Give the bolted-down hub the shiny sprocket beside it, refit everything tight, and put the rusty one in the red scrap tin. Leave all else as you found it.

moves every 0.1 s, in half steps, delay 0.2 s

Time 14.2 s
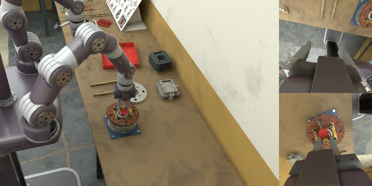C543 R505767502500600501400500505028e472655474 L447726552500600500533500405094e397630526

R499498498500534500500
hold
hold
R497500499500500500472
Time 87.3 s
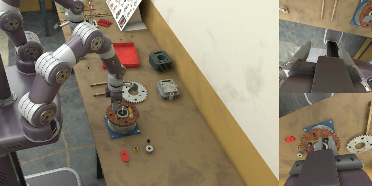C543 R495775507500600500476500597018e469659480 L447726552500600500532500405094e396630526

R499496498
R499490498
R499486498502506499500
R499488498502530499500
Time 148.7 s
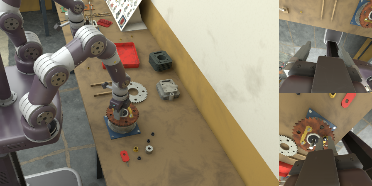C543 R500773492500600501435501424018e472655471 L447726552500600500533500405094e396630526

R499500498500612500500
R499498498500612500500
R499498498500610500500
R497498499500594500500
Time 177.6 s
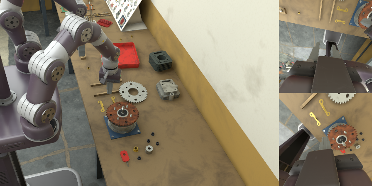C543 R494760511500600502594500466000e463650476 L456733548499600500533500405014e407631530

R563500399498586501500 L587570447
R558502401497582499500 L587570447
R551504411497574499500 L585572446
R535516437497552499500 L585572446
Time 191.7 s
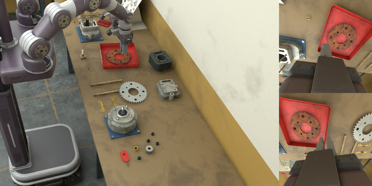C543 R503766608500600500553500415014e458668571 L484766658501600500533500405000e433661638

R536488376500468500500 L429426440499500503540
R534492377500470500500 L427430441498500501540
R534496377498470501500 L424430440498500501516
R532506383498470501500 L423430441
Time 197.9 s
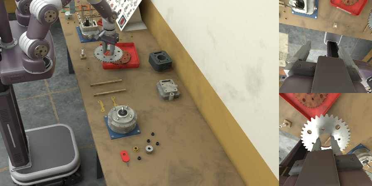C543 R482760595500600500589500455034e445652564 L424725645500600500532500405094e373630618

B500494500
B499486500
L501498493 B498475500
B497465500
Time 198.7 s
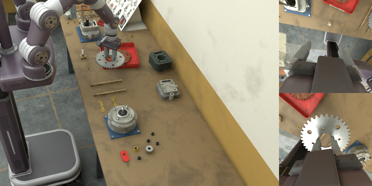C543 R487760574500600500589500455034e450652543 L429725624500600500532500405094e378630597

B495435501
B495434501
B495434500
B495435500
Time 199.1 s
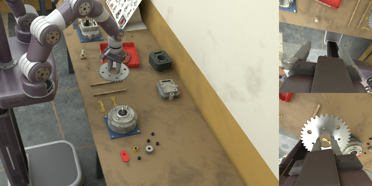C543 R493760551500600500589500455034e457652516 L435725601500600500532500405094e385630570

B495439500
B495445500
B496451500
B497459500
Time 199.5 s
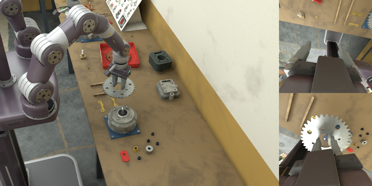C543 R500760523500600500589500455034e464652489 L443725573500600501532501405094e391630544

B498468500
B498477500
B499487500
hold
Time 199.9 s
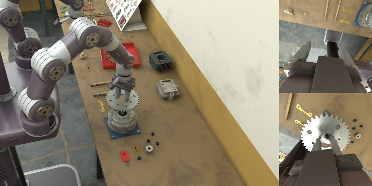C543 R505760506500600501589500455034e468652475 L447725556500600501532501405094e395630529

hold
hold
hold
hold
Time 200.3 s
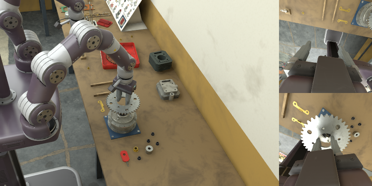C543 R505760505500600500590500455034e468652474 L447725555500600500532500405094e396630528

hold
hold
hold
hold
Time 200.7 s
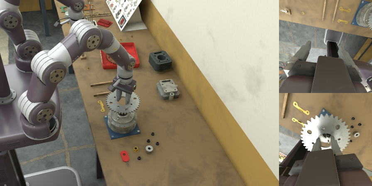C543 R505760505500600500589500455034e468652474 L447725555500600501532500405094e395630528

R499506494
R499514489
R501516488502500499500
R501516488
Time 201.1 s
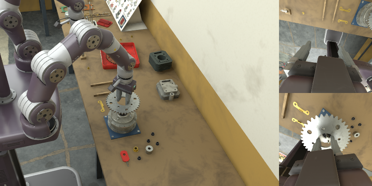C543 R505762504500600500590500455034e469653474 L447725555500600500532500405094e395630528

R500516491
R498518496
R497518499
R497518499
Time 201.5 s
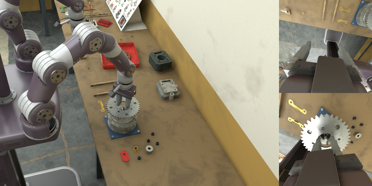C543 R506767503501600501589500455034e471656475 L447725555500600500532500405094e395630528

R499516498
R496516497
R497506499
hold
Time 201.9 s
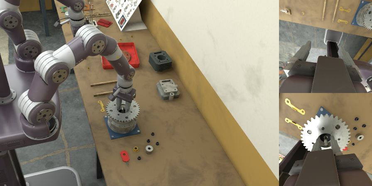C543 R505772503501600501589500455034e473659476 L447725555500600500532500405094e395630528

hold
hold
hold
R499494498
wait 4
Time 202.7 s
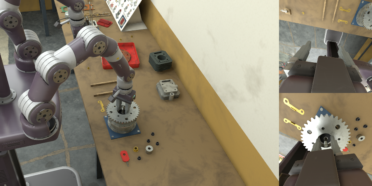C543 R505773503501600501589500455034e473660477 L447725555500600500532500405094e395630528

R498494496
R498498496502498499500
R499504498
R499506498500500500500
R499504498
R497504499
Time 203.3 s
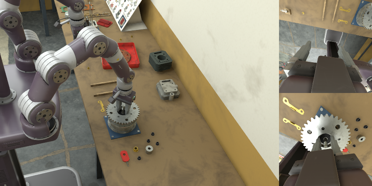C543 R506775503501600501590500456034e474661477 L447725555500600500532500405094e395630528

R497504499
hold
hold
R499498498500500500490
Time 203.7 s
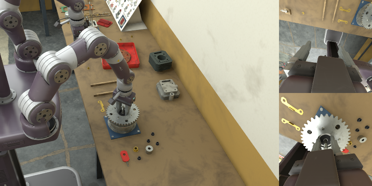C543 R506776503501600501590500456034e474662477 L447725555500600500532500405094e395630528

hold
hold
R496498497
R496486497
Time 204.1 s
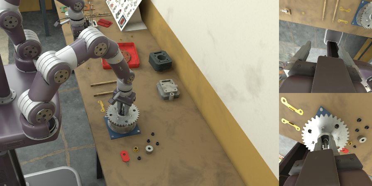C543 R506776503501600501590500456024e474662477 L447725555500600500532500405094e396630528

R497464499
R499444498
R498430496
R482434518498492501500
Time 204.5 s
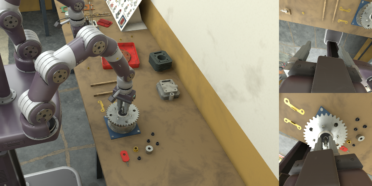C543 R506769503501600502590500456024e471657475 L447725555500600500532500405094e396630528

R456456554498478501500
R436478582500468500500
R428490597500464500500
R426498601500462500500
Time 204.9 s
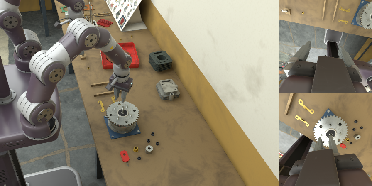C543 R495759516501600501596499473024e464652478 L447725555500600501532500405094e396630528

R425504599501460502500
R431524589501458502500
R444560571501454502500
R463592546501454502500
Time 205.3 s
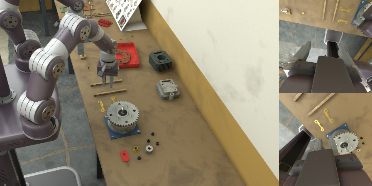C543 R482761534501600500600499499024e456656490 L447725555500600501532500405094e396630528

R483610520501458502500
R495602503503468501500
R498576496503482501500
R500546496502492499500
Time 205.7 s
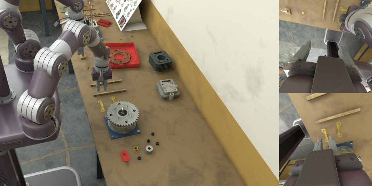C543 R477784541500600499595500530024e457672500 L447725555500600500532500405094e395630528

hold
hold
hold
hold
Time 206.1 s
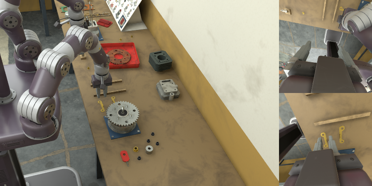C543 R477788541500600500595500532024e458676502 L447725555500600500532500405094e396630528

R499500498
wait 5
R500498496
hold
hold
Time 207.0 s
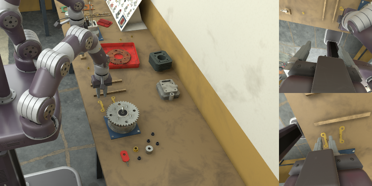C543 R477788540500600500595500532024e458676502 L447725555500600500532500405094e396630528

hold
R504512482
R510524466
R510530463
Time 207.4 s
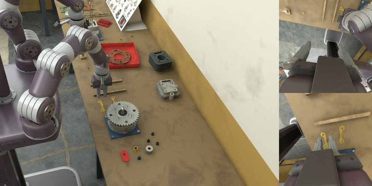C543 R477789539500600500595500532024e459676502 L447725555500600500532500405094e396630528

R509530469
R505528479
R501522493
R499512498
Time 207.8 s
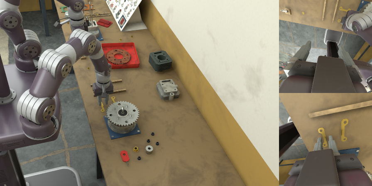C543 R479796533500600500595500532024e462680501 L447725555500600500532500405094e396630528

hold
R499498498
R499498498502500499476
hold
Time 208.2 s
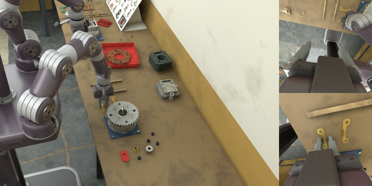C543 R479798533500600500595500532024e462681501 L447725555500600500532500405094e396630528

hold
hold
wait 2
R499476498
R499448498
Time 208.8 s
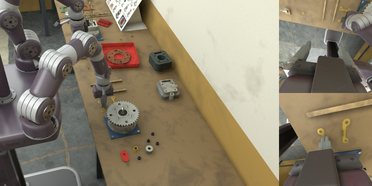C543 R479798533501600501595499532001e462681501 L447725555500600500532500405094e396630528

R498416496
R498392496
R499378498
R504380494499500503500
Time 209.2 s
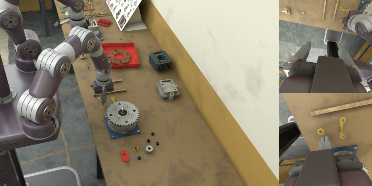C543 R479785533501600501595499532001e459668496 L447725555500600500532500405094e396630528

R528400475
R555428454
R578462438
R593486426
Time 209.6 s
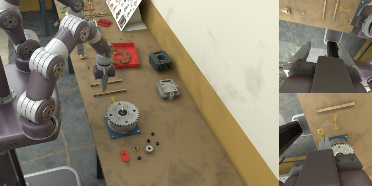C543 R483761529500600501595500532001e458654486 L447725555500600500532500405094e396630528

R597498422
R596502424
R583508433
R565516447
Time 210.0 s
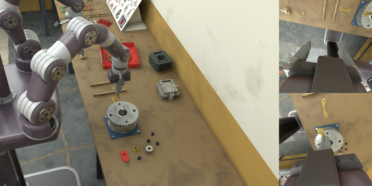C543 R503758514499600501595501532001e469654477 L447725555500600500532500405094e395630528

R538530469
R513544486
R501546497
R497540499
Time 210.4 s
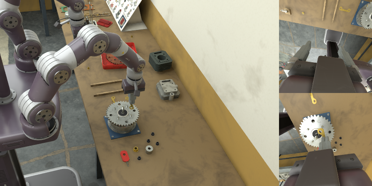C543 R515764505499600501595501532001e476659475 L447725555500600500532500405094e395630528

R497524499
hold
hold
hold
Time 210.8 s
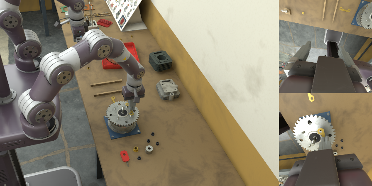C543 R515771505500600501595500532001e477663477 L447725555500600500532500405094e395630528

hold
R499498498
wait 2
R497500499
R497504499
R497508499500502500500
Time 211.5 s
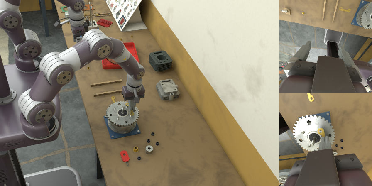C543 R515771505500600501595500532001e477663477 L447725555500600500532500405094e396630528

R497510499
R499508498
R499508498
R499508498
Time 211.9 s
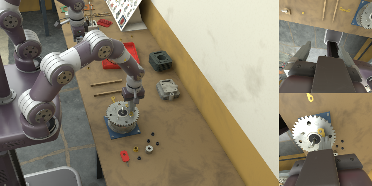C543 R515773505500600500595500531001e478664477 L447725555500600500532500405094e396630528

R499510498
R499508498
hold
hold
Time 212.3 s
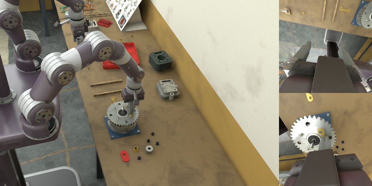C543 R515775505500600501595500531001e479666478 L447725555500600500532500405094e396630528

R499500498500500500511
hold
hold
hold
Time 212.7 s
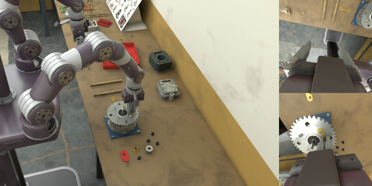C543 R515776505500600500595500531012e479666478 L447725555500600500532500405094e396630528

R496486497
R496462497
R493440508
R485420523
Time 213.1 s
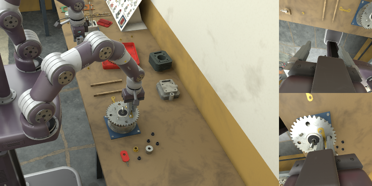C543 R515772505500600501595500531012e478663477 L447725555500600500532500405094e395630528

R471430548500500500510
R452464578
R442490597
R439500601
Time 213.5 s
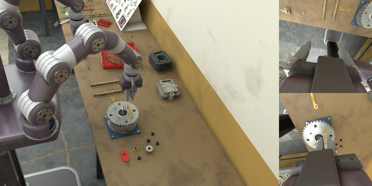C543 R509759516500600501595500531022e470657480 L447725555500600501532500405094e396630528

R439502601
R438508599
R447532585
R460568563
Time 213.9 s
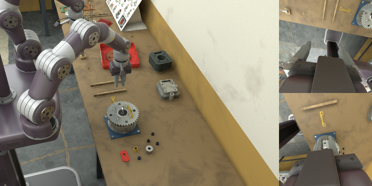C543 R494761541500600500595500531022e464662492 L447725555500600501532500405094e396630528

R476594537
R491606513
R498596501502498499500
R499570498
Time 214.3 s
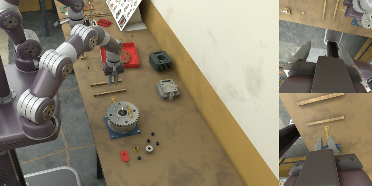C543 R490778548500600500595501531022e463677501 L447725555500600500532500405094e395630528

R498540496502500499500
R498516496
hold
hold
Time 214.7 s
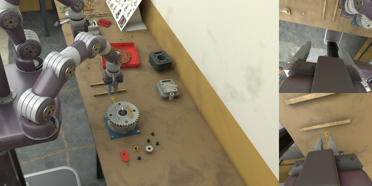C543 R490789548500600500595500532022e465684504 L447725555500600500532500405094e395630528

hold
hold
R503510483
R507522470
R508528467
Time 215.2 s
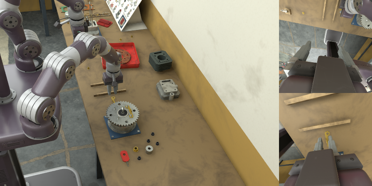C543 R491790546500600500595500532022e465684503 L447725555500600500532500405094e396630528

R508530471
R503528485
R499522494
R498512496
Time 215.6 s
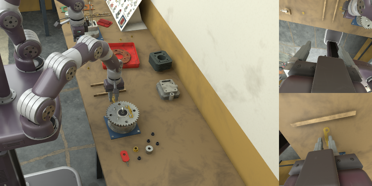C543 R492796541500600500595500532022e467687502 L447725555500600500532500405094e396630528

hold
R499498498
R499498498500498500478
hold
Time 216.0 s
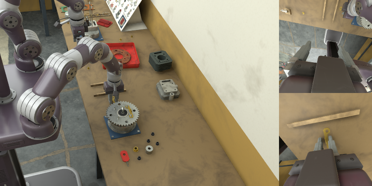C543 R492798541500600500595500532022e468689502 L447725555500600500532500405094e396630528

hold
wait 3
R499476498
R499450498
R499418498
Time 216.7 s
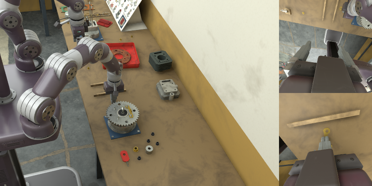C543 R492796541500600500595500532001e467687502 L447725555500600500532500405094e396630528

R498394496
R498382496
R498382492
R502398468500502500500
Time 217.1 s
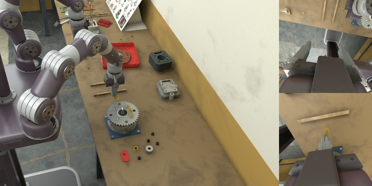C543 R492775541500600501595499532001e464671497 L447725555500600500532500405094e396630528

R503420436
R506456405
R508484384
R509498377
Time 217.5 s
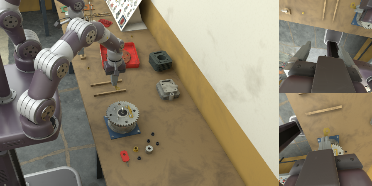C543 R493759532501600502595499532001e461656486 L447725555500600500532500405094e396630528

R506502380
R505508399
R504518424
R502532456
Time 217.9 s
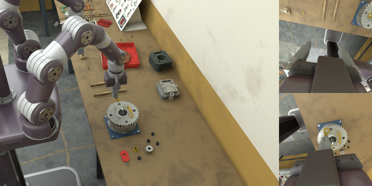C543 R495759504500600502595499532001e462649473 L447725555500600500532500405094e396630528

R498544483
R498546496
R500540500
R499522498
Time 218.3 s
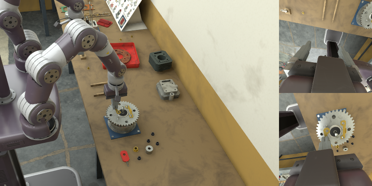C543 R495767499500600501595500532001e466653473 L447725555500600500532500405094e395630528

hold
hold
hold
hold
